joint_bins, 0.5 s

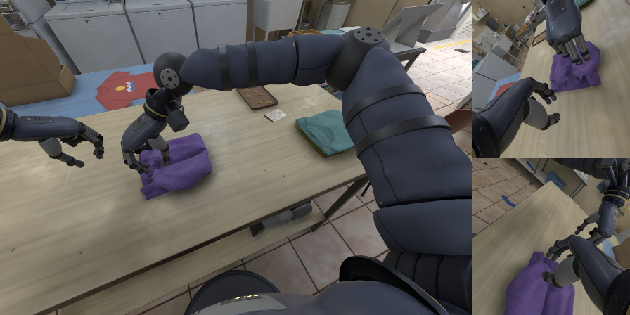R joints 105 15 -98 95 119 -50 -25, 433 112 962, 0 0 -100, -13 99 0, 30, tips 15 25 125, 24 69 125, 6 70 126, -10 40 66, -21 39 59. L joints 71 70 -55 111 100 -72 -15, 486 269 972, 0 -1 -100, -59 81 -1, 26, tips 15 -27 124, 24 -67 125, 6 -67 125, -10 -40 66, -22 -39 59. Torso joints 598. Base. Head -14 50. Camera 125 -18 1305, 63 -16 -76, -24 -97 0

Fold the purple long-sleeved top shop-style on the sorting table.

121 106 137 110 130 120 117 79 128 128 128 128 128 128 128 128 128 128 128 128 128 128 128 118 161 134 140 139 138 125 69 128 128 128 128 128 128 128 128 128 128 128 128 128 128 128 128 128 128 112 128 128
